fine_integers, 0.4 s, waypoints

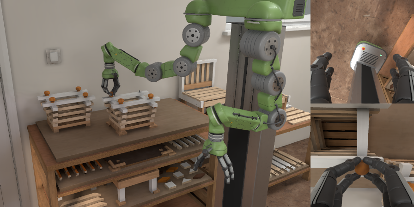R 366 -620 226, 0 0 -100, 100 3 0, 3, tips 19 -9 145, 18 10 145, -18 10 145, -18 -11 145. L 264 190 89, 0 0 -100, 35 -94 0, 126, tips 18 74 147, 18 -74 147, -18 -74 147, -18 74 147. Base. Camera 1039 1027 770, -48 -81 -33, -86 51 1
36606,-62021,22632,-21800,-22557,1,304,1909,-948,14495,1842,956,14525,-1842,1003,14496,-1842,-1114,14537,26428,18955,8898,-30917,-5505,16,12610,1842,7400,14658,1842,-7408,14654,-1842,-7408,14654,-1842,7407,14654,0,0,0

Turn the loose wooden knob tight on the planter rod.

36673,-61990,22717,-29394,-11112,-48,0,1805,-159,14082,1842,-451,13846,-1842,-400,13831,-1842,388,13850,26450,18982,8886,-30924,-5502,-4,12610,1842,7400,14657,1842,-7409,14653,-1842,-7409,14653,-1842,7408,14654,-18,4,-1
